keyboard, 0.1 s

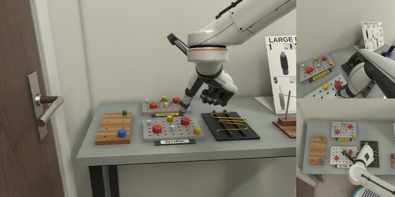R 144 289 757, -29 87 41, 78 -3 63, 57, tips 21 13 177, 21 119 178, 9 62 105, -14 57 94, -30 55 85. Camera 1196, -1 33 94, 100 3 0

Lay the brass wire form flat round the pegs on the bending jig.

> d4 k1 q1 l1 x14 thumb 0 2 -2 index 1 -4 -7
